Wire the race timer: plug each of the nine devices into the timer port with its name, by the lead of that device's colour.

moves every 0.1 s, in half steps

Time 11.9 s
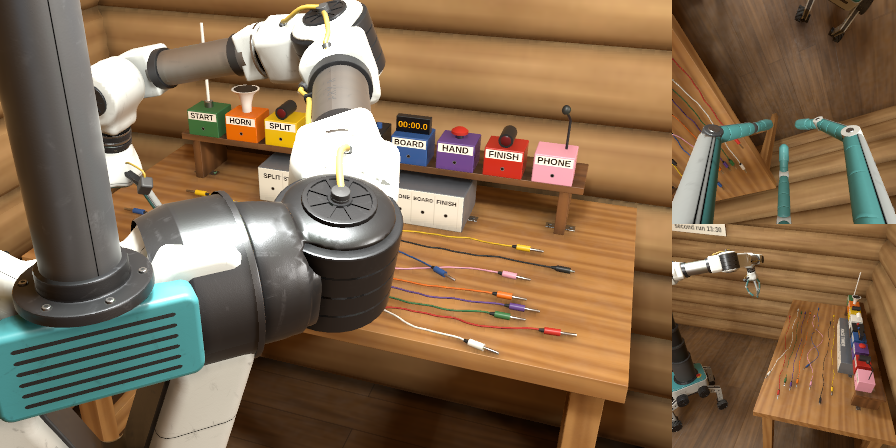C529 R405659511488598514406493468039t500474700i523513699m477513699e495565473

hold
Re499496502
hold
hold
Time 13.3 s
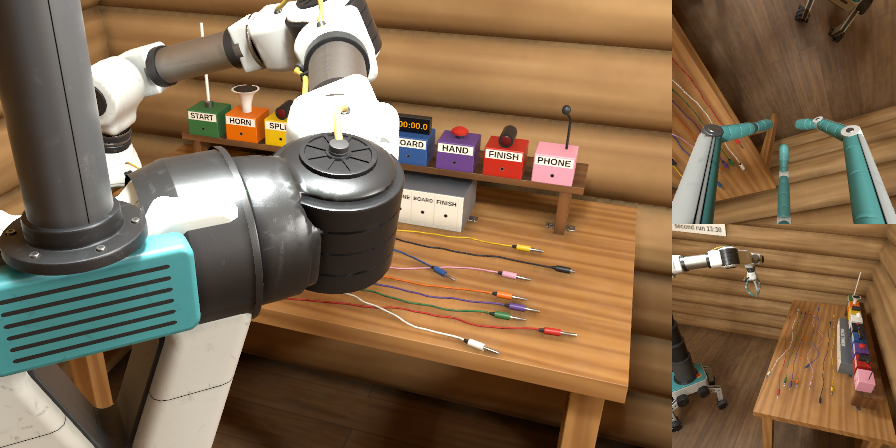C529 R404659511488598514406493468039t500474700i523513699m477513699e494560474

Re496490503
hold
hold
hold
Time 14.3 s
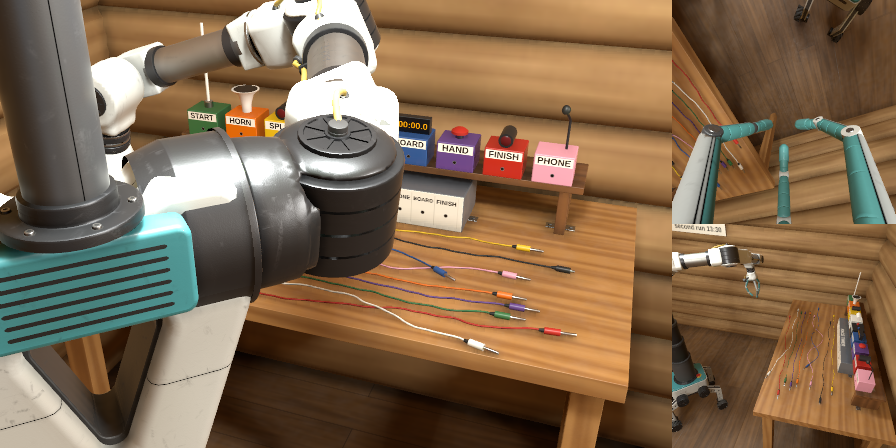C529 R403659510487598514406492467039t500474700i523513699m477513699e493559474

R450516444488484519500e508522502
R433518429486478527500e505530503
R419518412484476535500e510538503
R408510400482474543500e516550504
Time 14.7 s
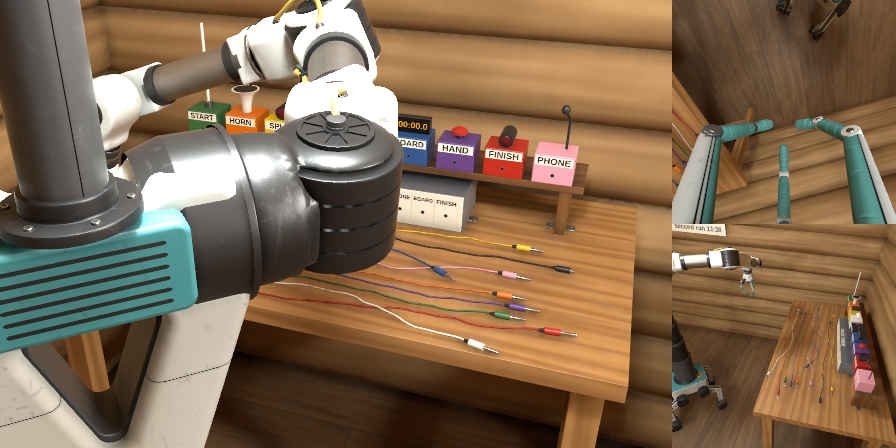C529 R392662498472596503413476457039t500474700i523513699m477513699e494563474

R400502389481474549500e514556503
R395490386482476556500e515564501
R391476389484480561500e519570499
R395462399486488565500e522576496
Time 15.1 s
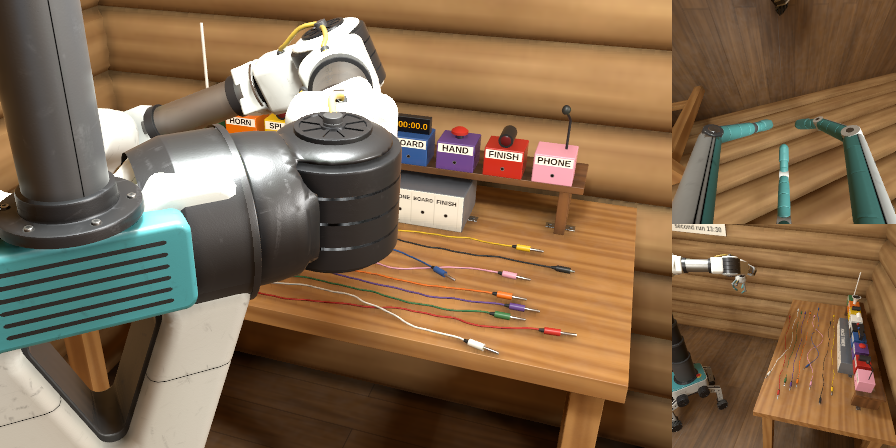C529 R371661478444582487433446450039t500474700i523513699m477513699e496572475

R403454413488498566500e526580493
R416446436491508565500e532582490
R430448461495518561500e534586486
R449458489500530552500e534592482
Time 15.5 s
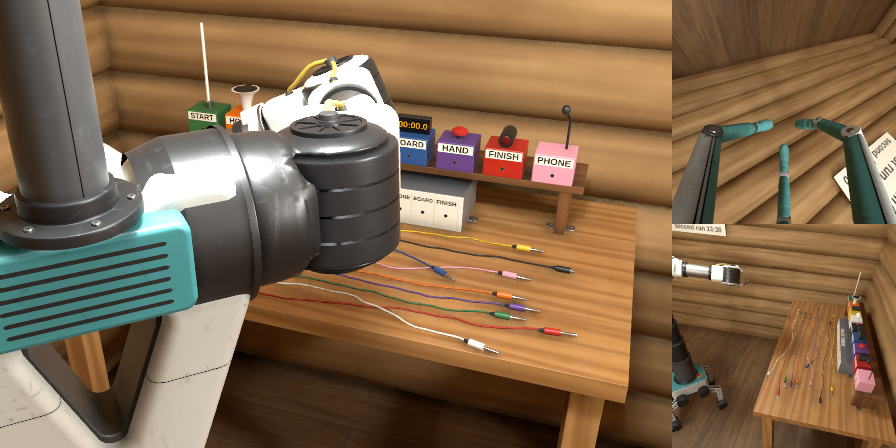C529 R354650466417554485458422455039t500474700i523513699m477513699e499584473

R471478512501540541500e537596477
R489494526505546530500e535594473
R500506525507548517500e526586473
R506508519512548507500e511576474
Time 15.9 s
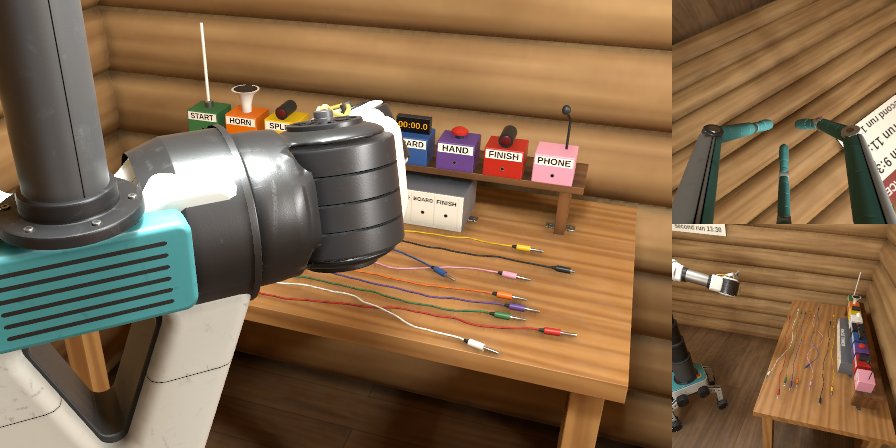C529 R350647471407536508463415463039t500474700i523513699m477513699e504598470

R511508513512546499500e501568476
R521514507513546493500e496560478
R533522502510544485500e494558477
R546532495509540478500e492556476
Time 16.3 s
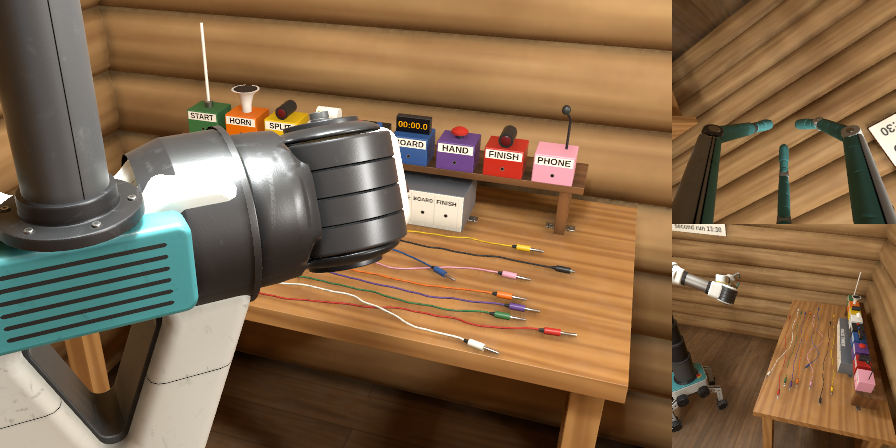C529 R354650475414538535451419469039t500474700i523513699m477513699e503609466

R557538490508536472500e495552475
R567542483506532467500e497546476
R573542477505528464500e497542476
R576542472503524461500e496540478
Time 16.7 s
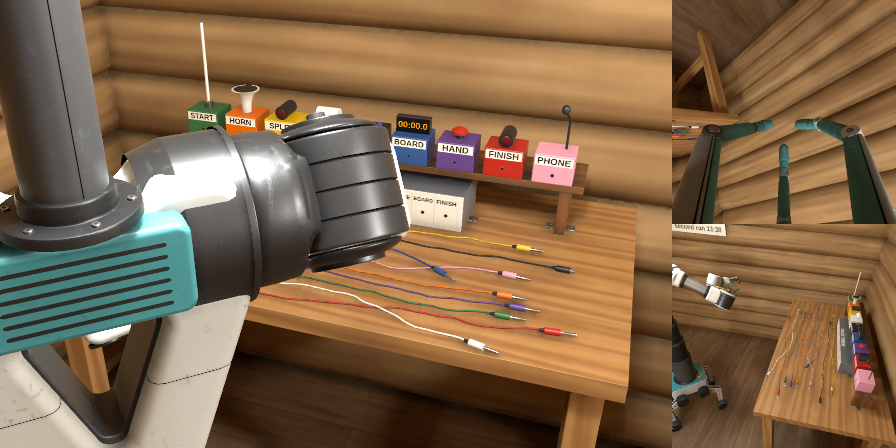C529 R366658474431551552432430477039t500474700i523513699m477513699e502617462

R578540468503520461500e496538478
R576534468500516462500e498534478
R571528467501514464500e497530480
R564524468500510466500e498524483
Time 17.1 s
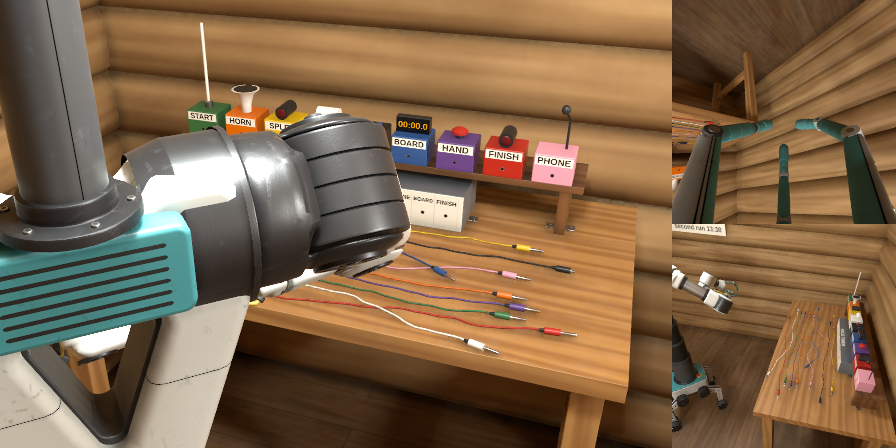C529 R381666469450564558416448485039t500474700i523513699m477513699e502624458

R555520468500508470500e496520486
R546514472498504474500e499516488
R536510478500504479500e500514491
R526506484499502486500e501510494
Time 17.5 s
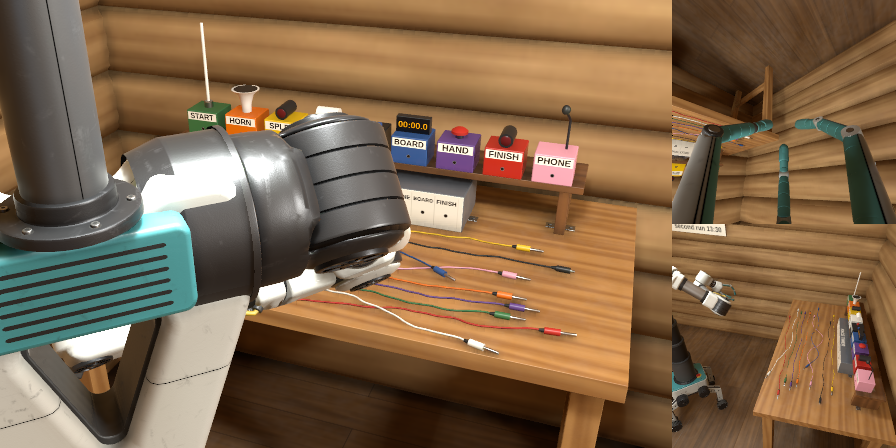C529 R391669464463572559408462488039t500474700i523513699m477513699e501627455

R517504489500502491500
hold
hold
hold
hold
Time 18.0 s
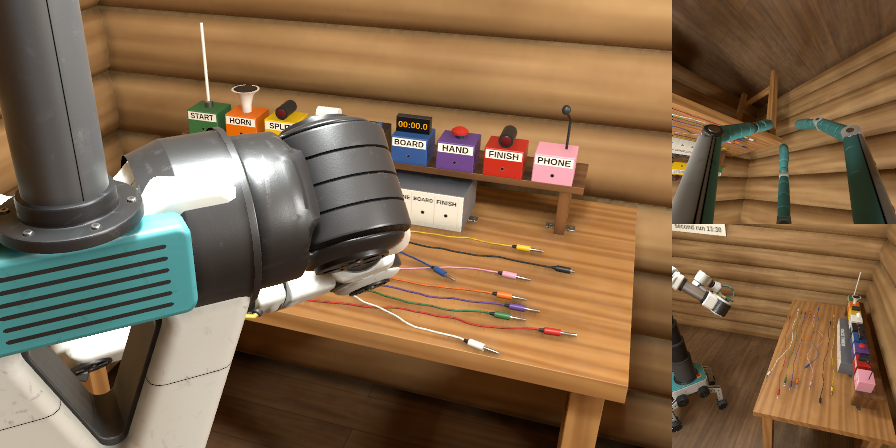C529 R394670463466573559407466489039t500474700i523513699m477513699e501628455

hold
hold
hold
R498498499
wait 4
B504500497
B510500492
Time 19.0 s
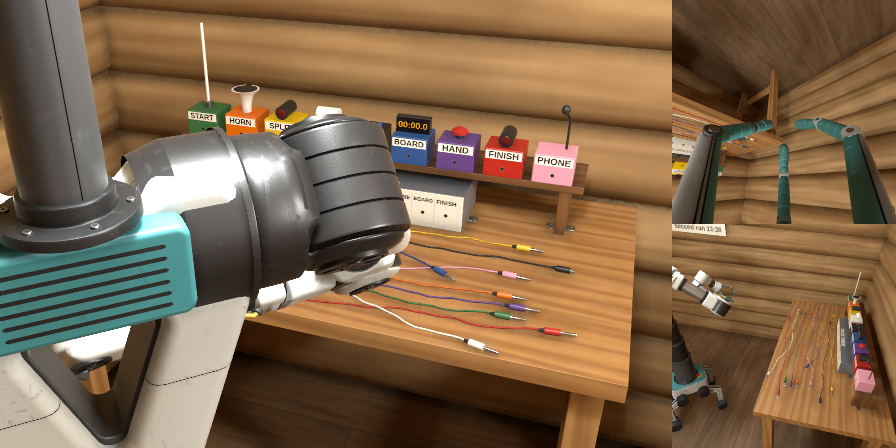C529 R394670465466573560407466489039t500474700i523513699m477513699e501628455

B517501487
B524501482
B531501478
B537501473
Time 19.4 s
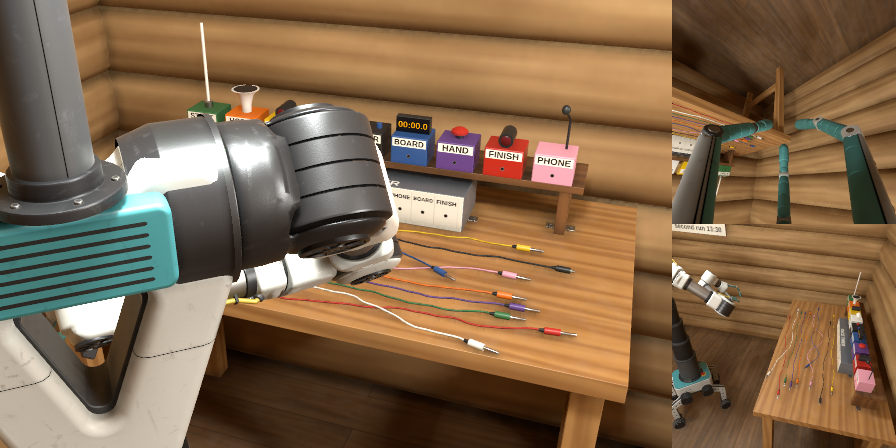C529 R395670478470573561406466495039t500474700i523513699m477513699e502628461

B542501468
B548500464
R499498497 B553500460
B558500457
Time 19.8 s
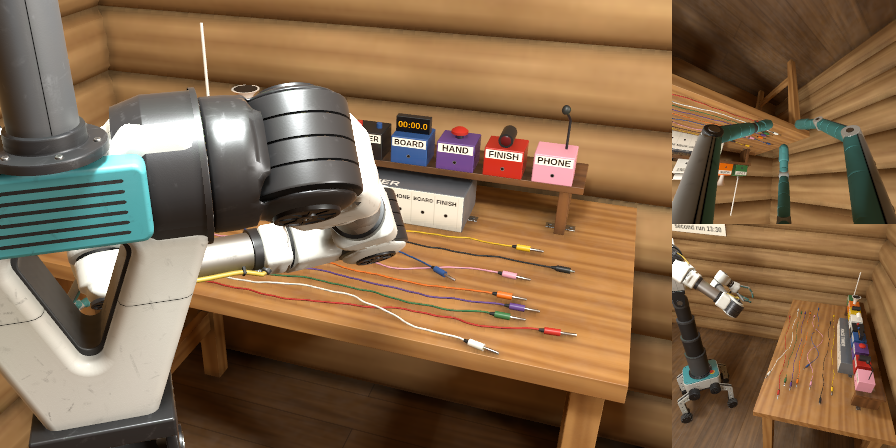C529 R401670503477573564406466505039t500474700i523513699m477513699e505628474

B561500454
B565500451
B568500449
B570500448
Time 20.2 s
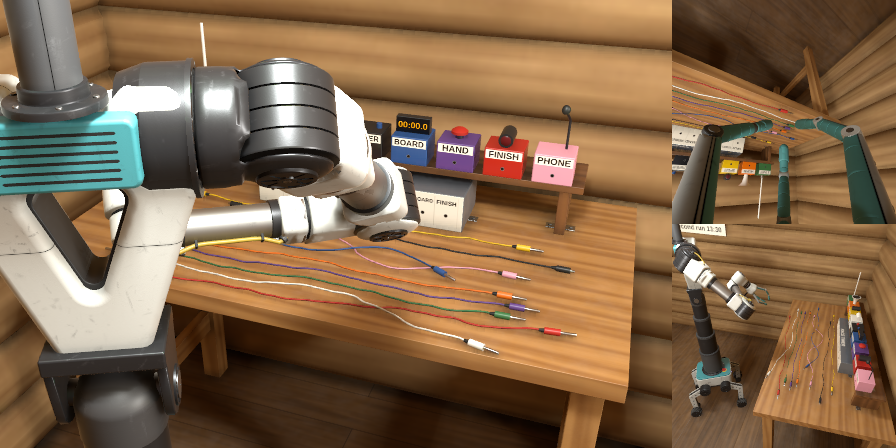C529 R413670535487573567408466519039t500474700i523513699m477513699e511628490

B572500446
B573500445
B573499445
B573499445
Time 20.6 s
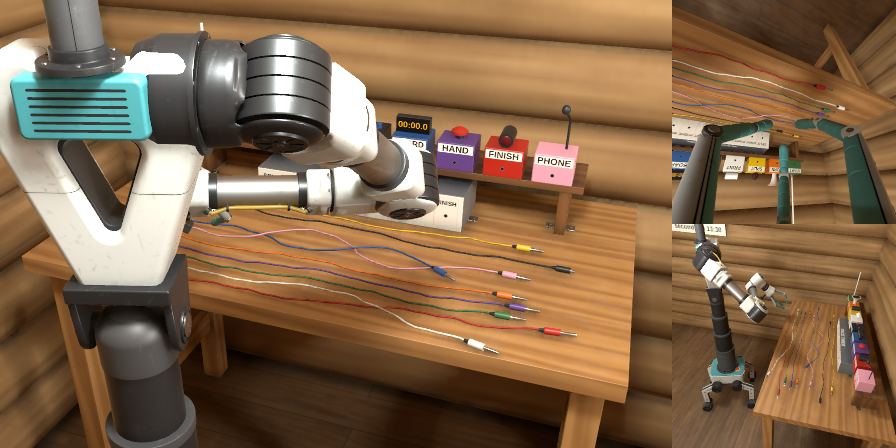C529 R432670568498573568412466534039t500474700i523513699m477513699e521628507

B572499446
B571500447
B569500449
B566500451
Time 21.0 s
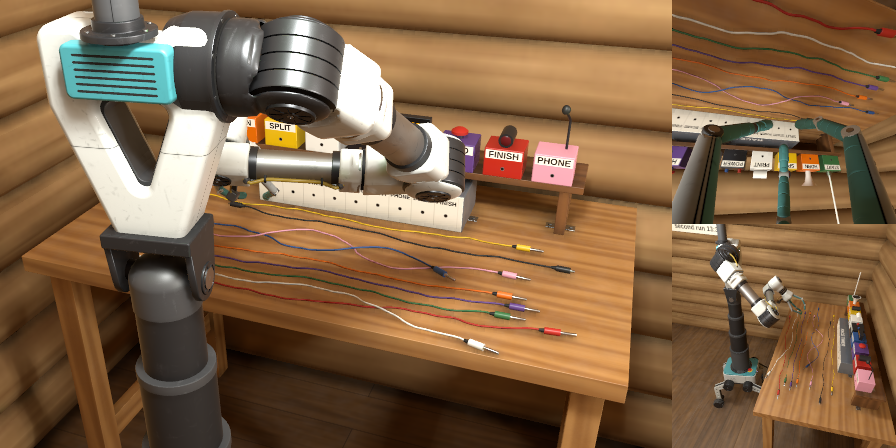C529 R455670596509573568419466547039t500474700i523513699m477513699e534628522

B562500453
B558500456
B553501460
B548501463
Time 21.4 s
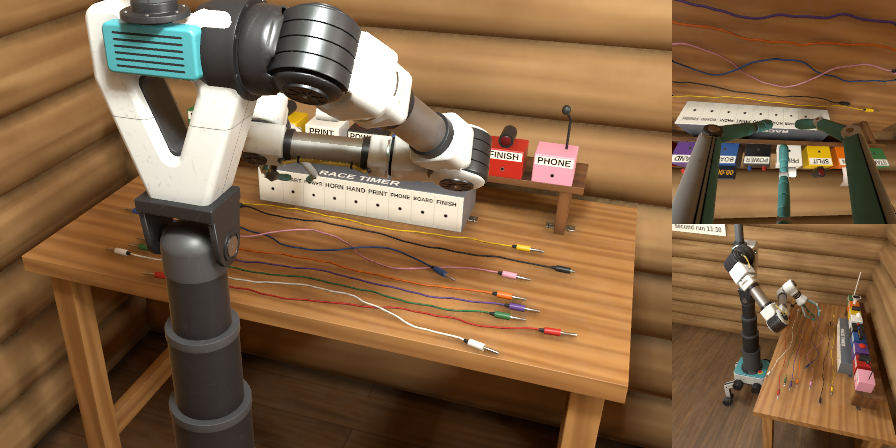C529 R476670616517573566426466557039t500474700i523513699m477513699e546628533

B543501467
B538500472
B532500477
B525501481
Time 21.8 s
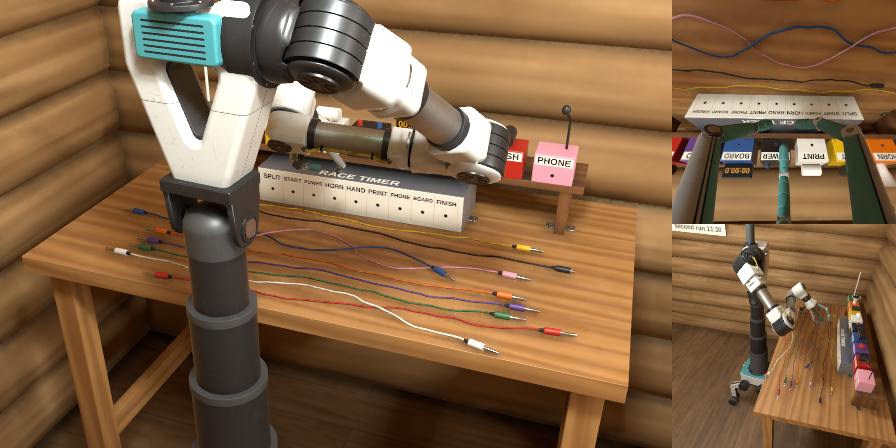C529 R491670627523573564430466563039t500474700i523513699m477513699e554628540

B518501486
B512501491
hold
hold
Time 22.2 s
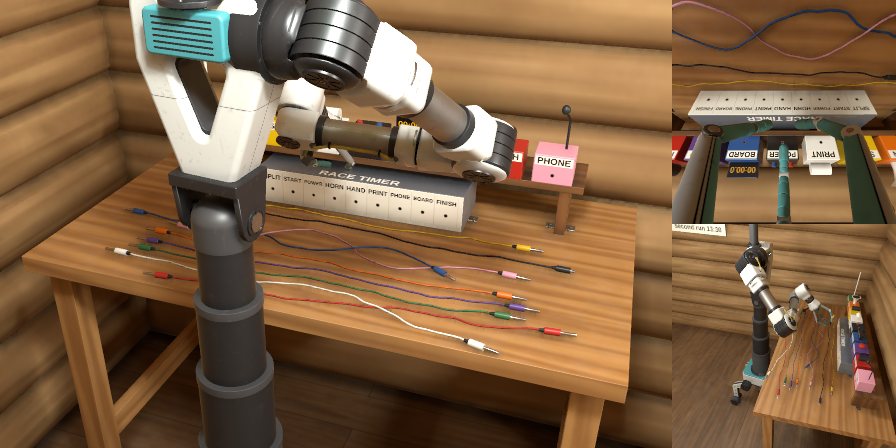C529 R495670630524573564432466565039t500474700i523513699m477513699e557628542

hold
hold
hold
R513500498
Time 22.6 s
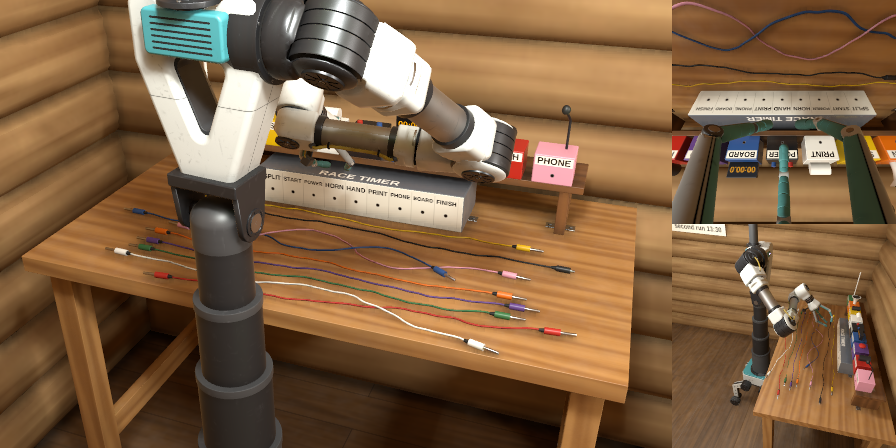C529 R495670630524573564432466565039t500474700i523513699m477513699e557628542

R529502493
R551508489496506503500
R567514488494512503500
R586520487487520507500
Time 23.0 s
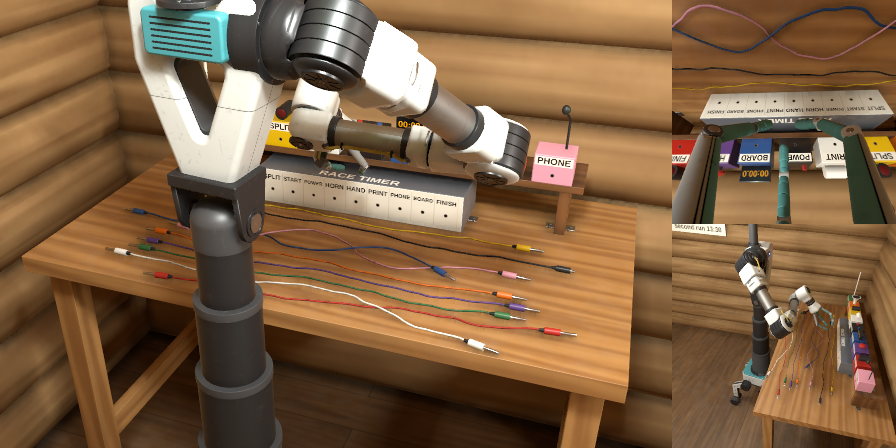C529 R505672628526575561435466568039t500474700i523513699m477513699e561626537

R599524484484526510500e544474455
R609526483483530511500
R613526483483532511500
R615528484481532510500
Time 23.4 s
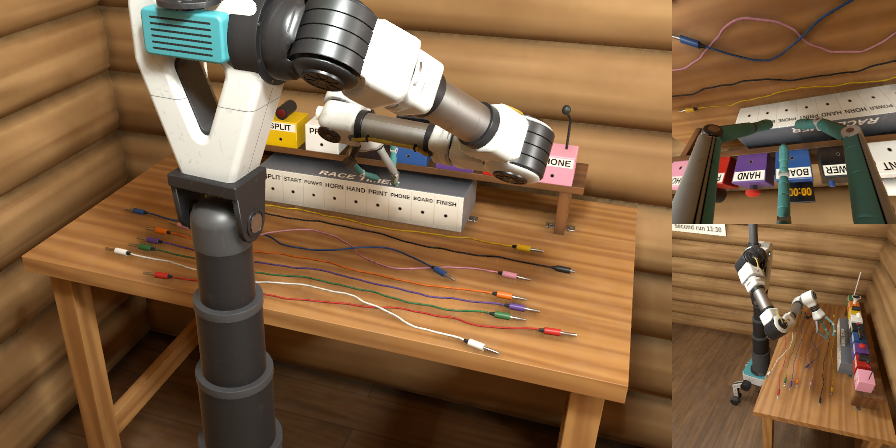C529 R525678624530583548451470582039t500474700i523513699m477513699e568622529

R616528482480532512500
R616530482480532512500e532468465
R618530483480532512500
R618528483480532512500
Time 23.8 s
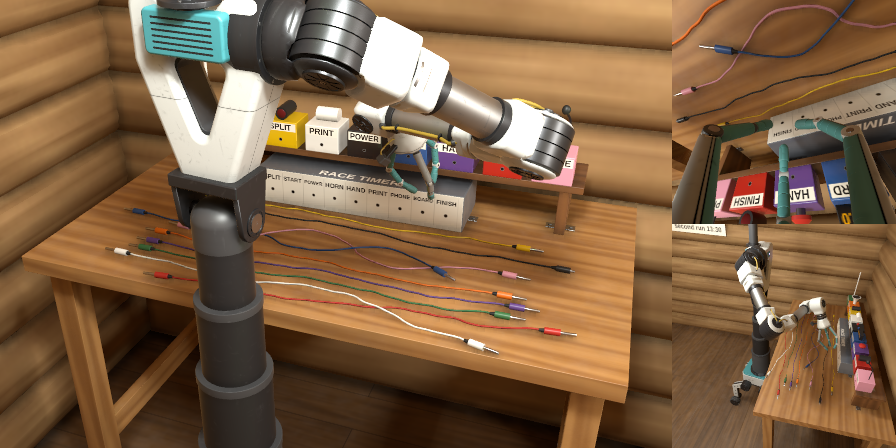C529 R546684620531590531470478593039t500474700i523513699m477513699e574618522

R619528484480532512500
R618528483481532510500
R618528483481532510500
R618530483481532510500
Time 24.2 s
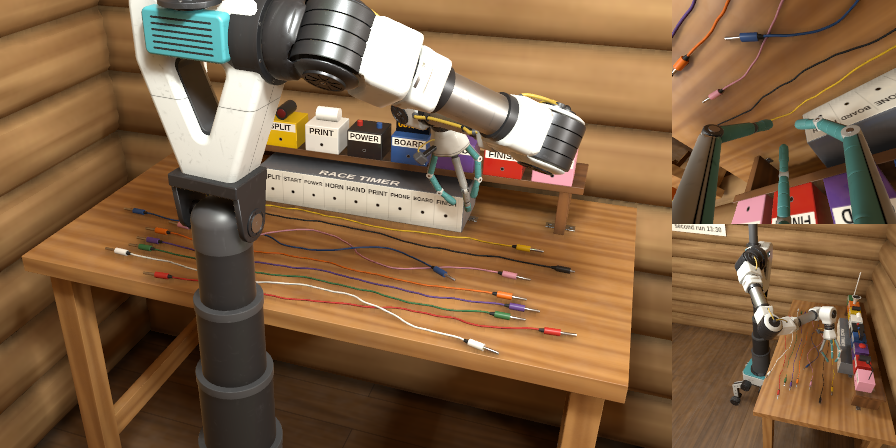C529 R568690616529595514491488599039t500474700i523513699m477513699e576614520

R617532484480532512500e506482510
R615538484480532512500e500488521
R609542485481532510500e496492529
R595550487484528510500
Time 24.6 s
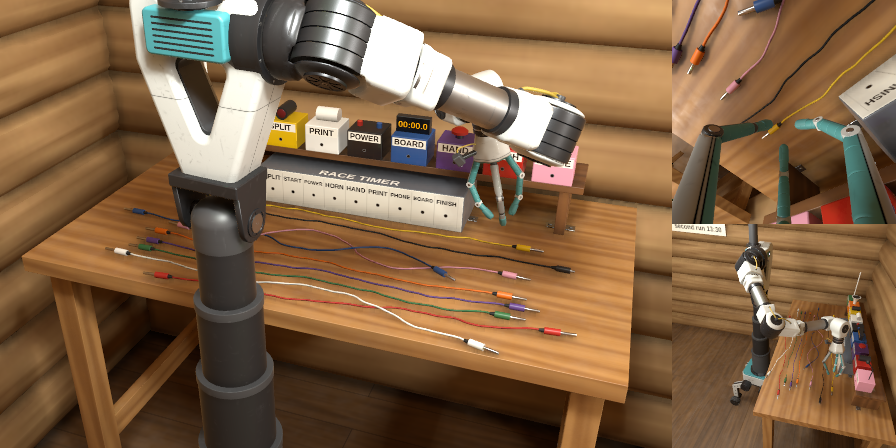C529 R588698612522597497511501599039t500474700i523513699m477513699e577612523

R578554489485524508500
R556552493490518506500
R537546494492514503500
R518528496
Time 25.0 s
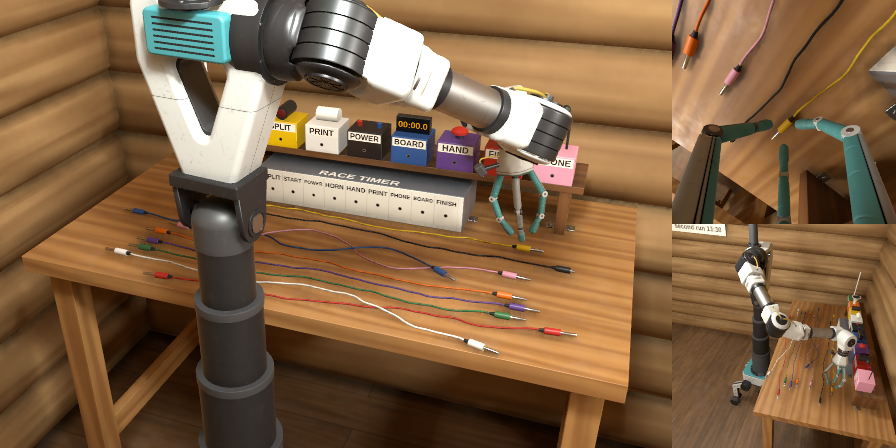C529 R598707610517598488522508597039t500474700i523513699m477513699e573614529

hold
R499500497
hold
hold
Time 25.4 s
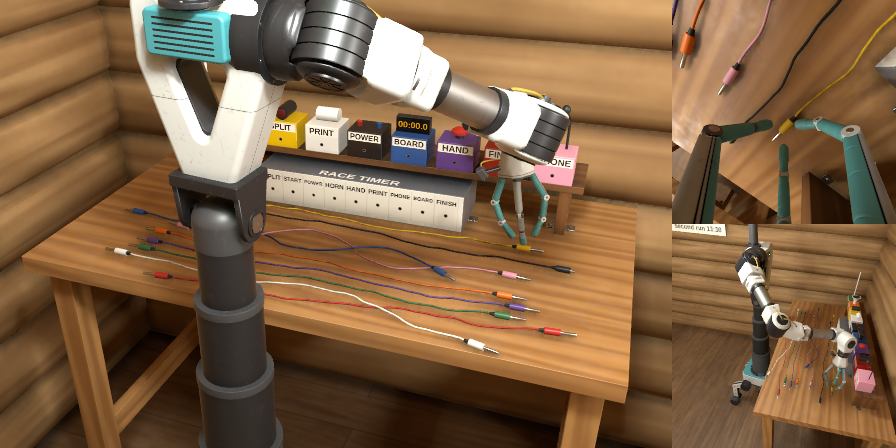C529 R598708610518598487522508597039t500474700i523513699m477513699e573614530

Rt500503500i498499500m502499500
R497502501t500505500i496498500m504498500
R496506500t500505500
R496510500t500504500i496498500m504498500
R496510500t500505499i494497499m506497499
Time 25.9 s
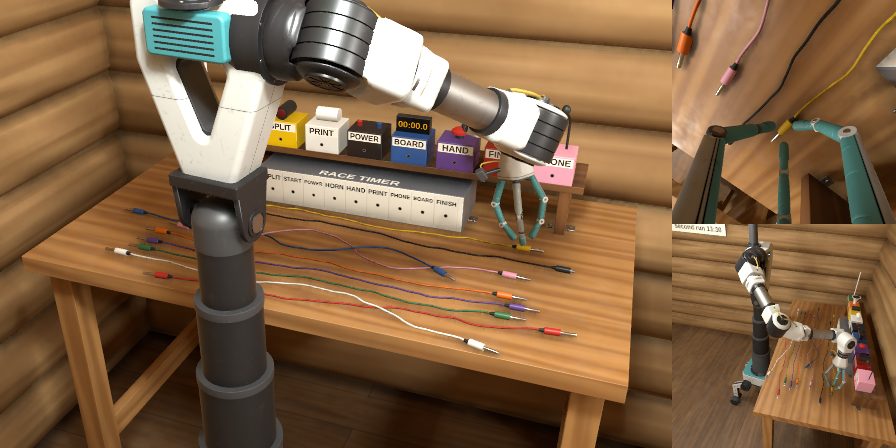C529 R598710610518598488522508597029t500480699i518511699m481511699e572615531

R496510500t500516495i480489493m520489493
R495510502502502501500t500504499i496498499m504498499
R495510502t500494502i506503503m494503503
R495510502i511506504m489506504
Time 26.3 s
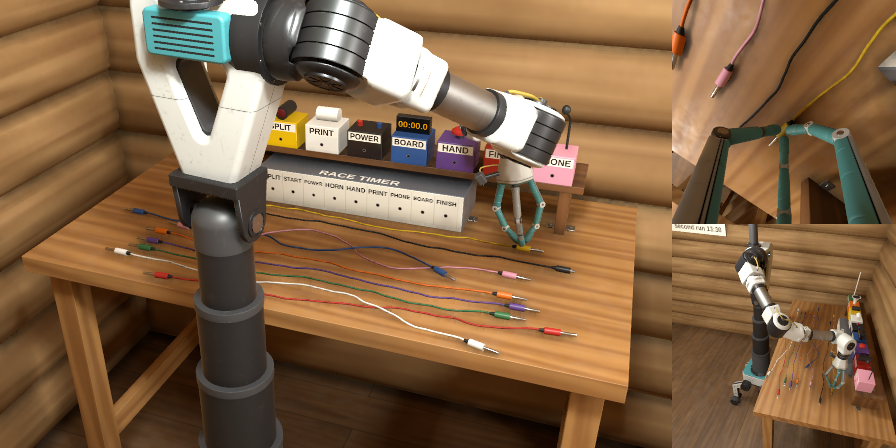C529 R598712610517598488523508597015t500485698i511507698m489507698e571616531

R496512500501500498500
R496512500
R498512499
R498510499
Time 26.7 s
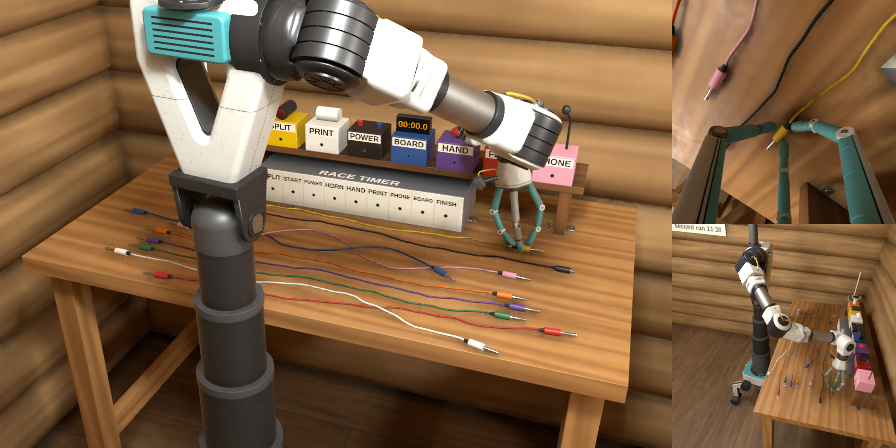C529 R597715611518598488523508597026t500481700i517510699m483510699e570617532

R498510499
R497514496
R499516497
R500514496i503503503
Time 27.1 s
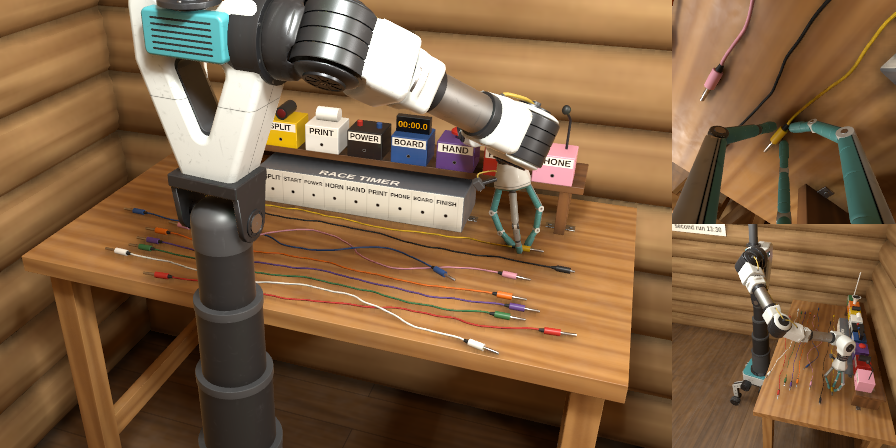C529 R597716612517598489523507597024t500481700i514507697m483510699e570618533

hold
Ri505505505
Ri506506505
Ri507506505
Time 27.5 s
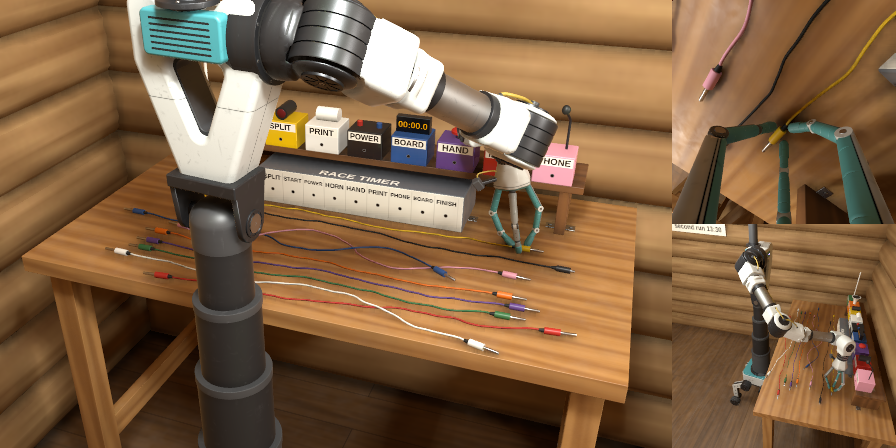C529 R597715612517598489523507597023t500481700i513506697m483510699e570618533

Ri508507505
Ri509508506
hold
Rt500504500i503504504m503499500
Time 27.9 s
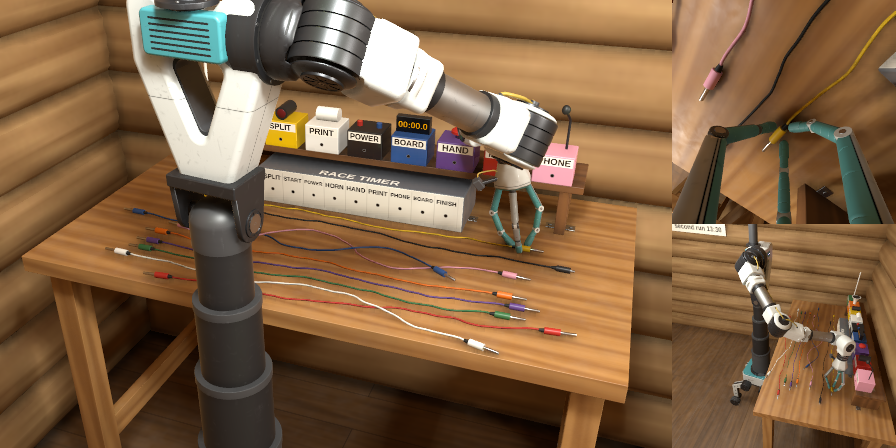C529 R597715612517598489523507597023t500481700i514507698m483510699e570618533

Rt500505500i499501502m504498500
Rt500505500i498500502m504498500
Rt500501500i502503502m504497500
Rm500499500
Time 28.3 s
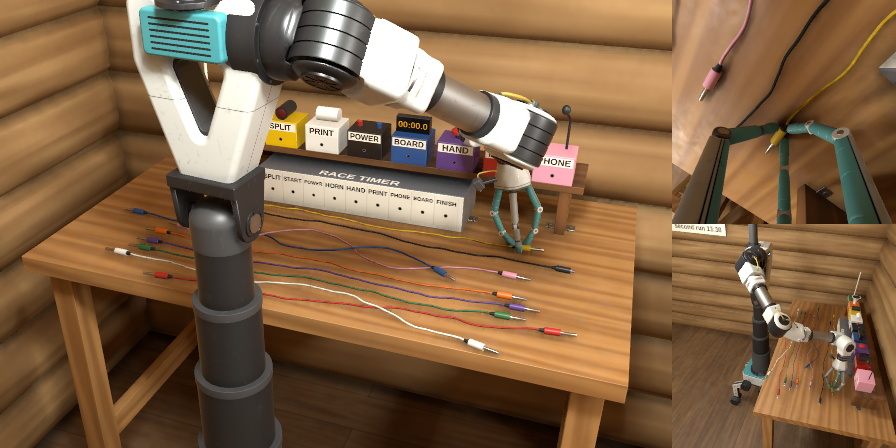C529 R597716612517598489523507597016t500484700i510505697m487508699e570618533

Rt500514495i489494497m514491494
Rt500526489i475486489m528483486
Rt500534485i466479482m537477479
Rm528477483
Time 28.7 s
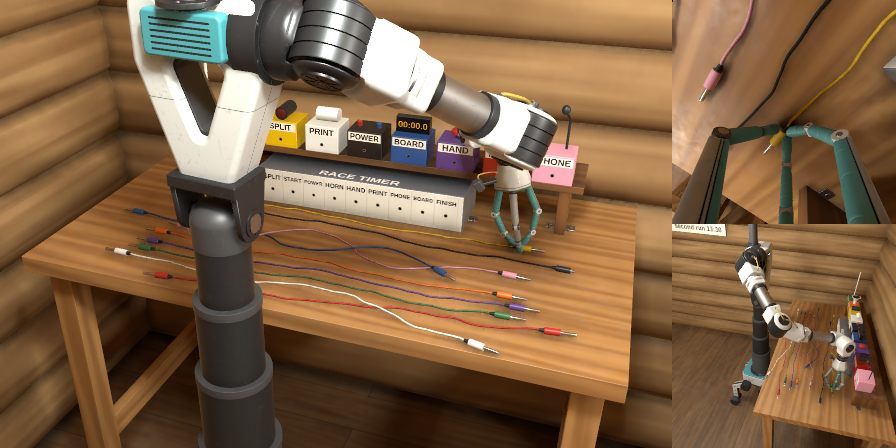C529 R597716611517598488523507597007t500487698i506506696m497508696e569618533

Rt500531487i471477483m524476484
hold
hold
R500492496t500529488i474477484m522476486
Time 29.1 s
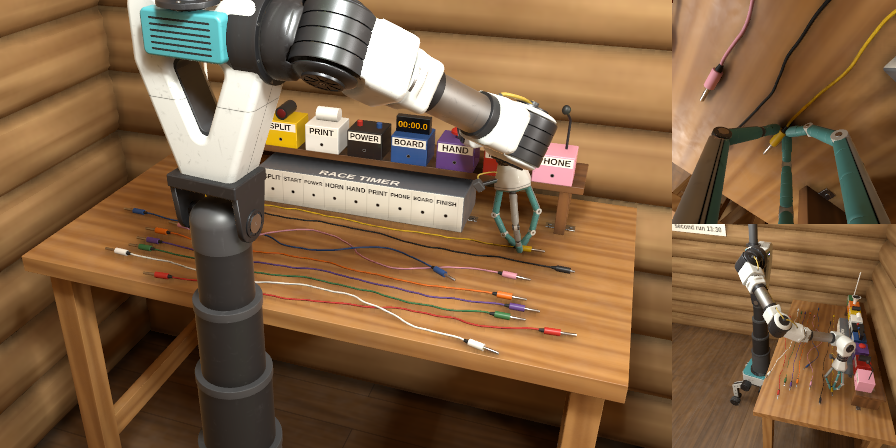C529 R597716611517598488523508597006t500487698i506505696m497507697e569618533

R497474496500498500500t500526489i478478486m518478488
R495446497500492500500t500525490i480480488m515479490
R486420501501486498500t500518494i489485494m506484495
R464408504501480498500t500516495i492487495m503487497e528464481
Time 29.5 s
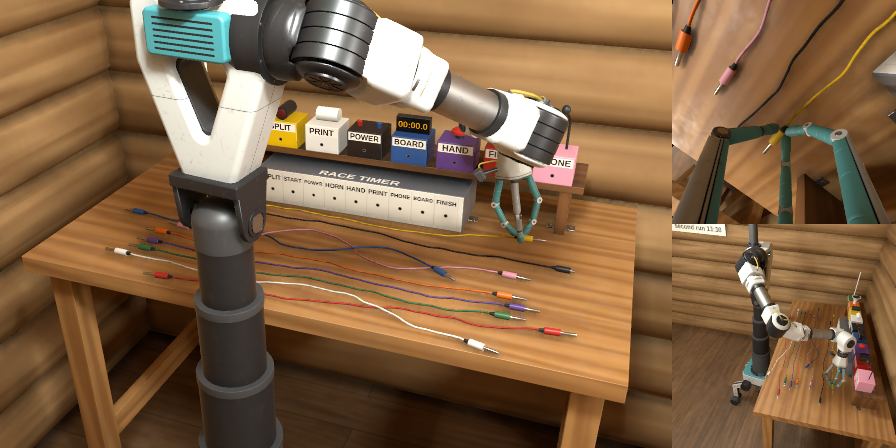C529 R596707611518598489517508598007t500485699i506504696m495506697e572615530

R438408510500474500500i493487495m502487497
R409428518500468500500i494488496m502488497
R387454522500466500500m501488497
R373478526500466500500t500518493i495488496
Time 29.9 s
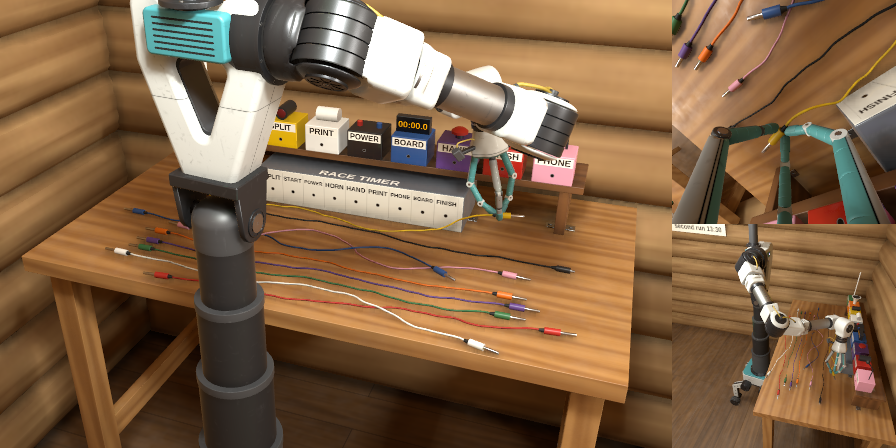C529 R581696615520598494499507600007t500485699i506504696m494505697e575611528

R368490528498466499500m500489498
R368496528498466499500e477514535
R368498528500466500500e475514539
R371498527500468500500e472514540
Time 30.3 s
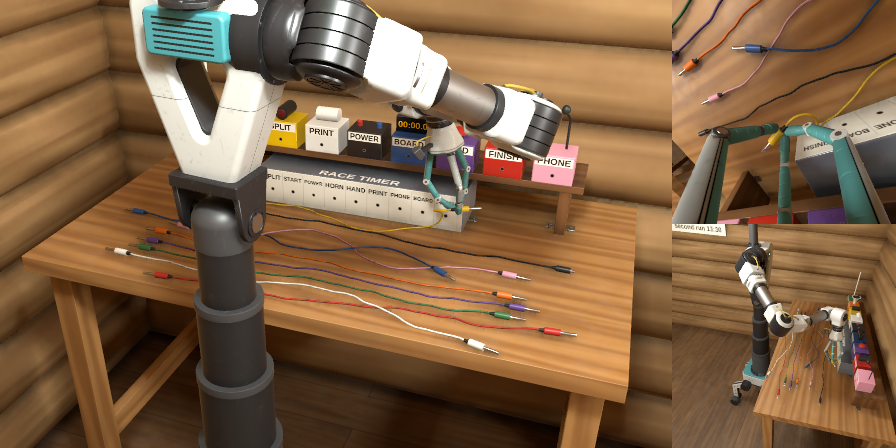C529 R558695620522598498478507597008t500485699i506504696m494505697e571614534

R370498524500468500500e467518541
R369498526500466500500e463516544
R369498526500466500500
R371498527500466500500
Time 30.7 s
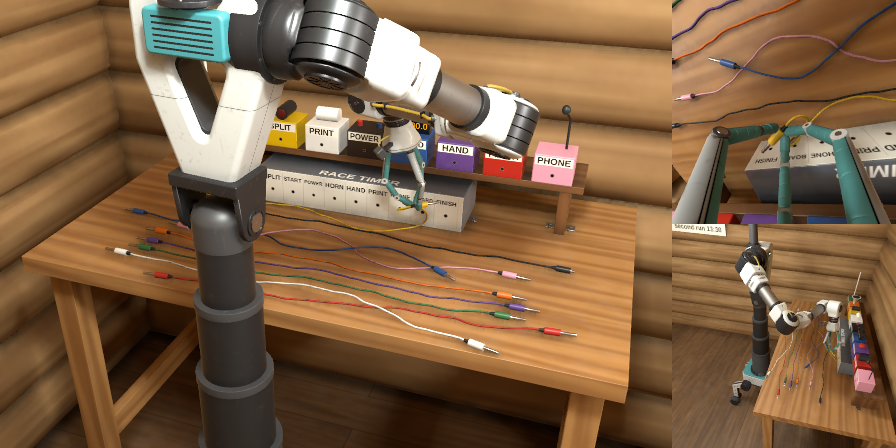C529 R535695625522597502459507591008t500485699i506504696m494505697e564617543

R371498527500466500500i496488497m499489499
R371498527500466500500
R370498524502466501500
R372498525502466501500e446506555
